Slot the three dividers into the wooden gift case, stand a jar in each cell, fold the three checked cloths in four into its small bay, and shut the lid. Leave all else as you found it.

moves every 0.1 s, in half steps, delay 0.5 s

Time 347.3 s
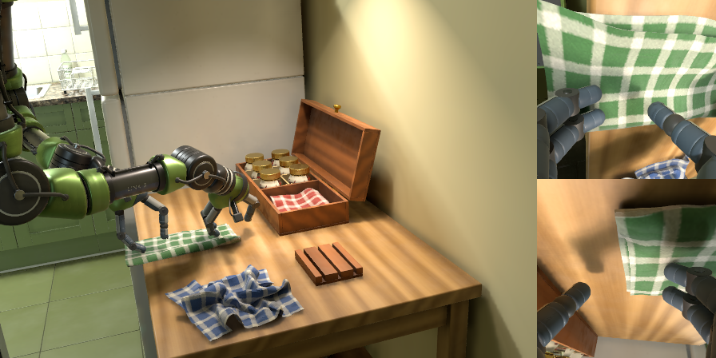C519 R470620535493586551407513466065t500459645i512542647m488540647e394560443 L427620518539591488588467534041t500528646i512469647m488473647e332550578

R505452463497506503500 L469492495522498486500t500505500i500496500m500495500
R505456458497516503500 L467492493521498487500
R505460452496524504500 L469494492521498487500t500504500i500495500m500496500
R505462446497530506500 L470500493518498490500m500497500
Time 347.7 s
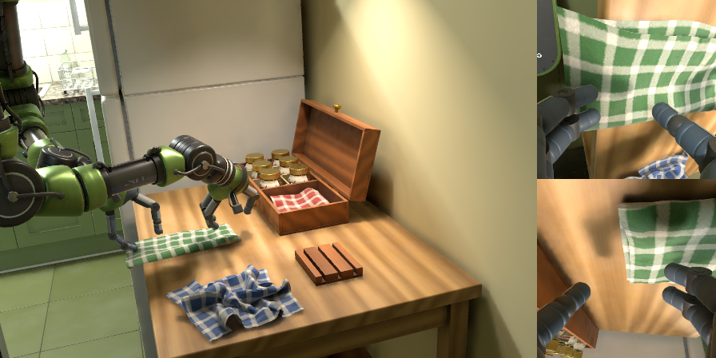C519 R470614533493586551407512466064t500459645i512541647m488540647e393560442 L423618518545589497585459532047t500532646i512467646m488469647e339550584

R505462443497532506500 L474508495514498491500t500504500i500496500m500496500
R506464442496534504500 L480518495
R506464442496536504500 L484524496i500498500m500497500
R506464442494536506500 L489526497503500500500
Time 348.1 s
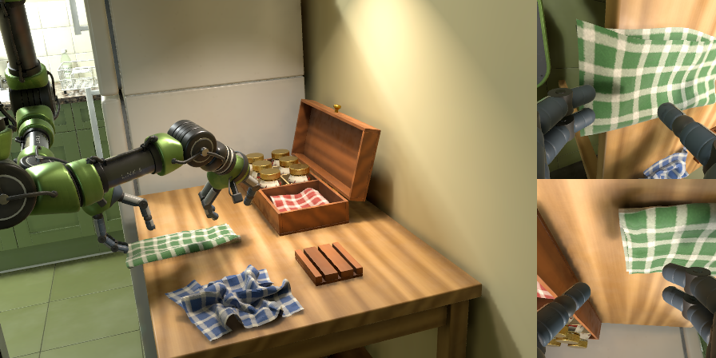C519 R471606527492586550406510468064t500459645i512539646m488540647e390560440 L418616518552585508581448527056t500537646i512464647m488464647e349551586

R508464443494536506500 L493528499t500503500i500497500m500497500
R506464445494536506500 L499532499
R506466445494536506500 L506538500
R506464445496536504500 L511540503
